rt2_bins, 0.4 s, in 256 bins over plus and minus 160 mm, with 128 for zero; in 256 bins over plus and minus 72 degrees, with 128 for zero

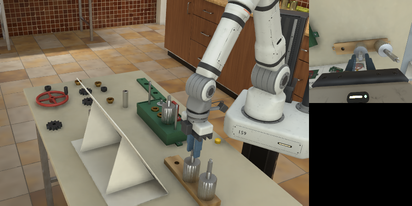R 453 -131 131, 0 0 -100, 58 82 0, 28. Base. Camera 1325 170 776, -79 -40 -47, -47 88 4

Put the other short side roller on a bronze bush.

0 129 128 127 128 128 128 255 128 128 128
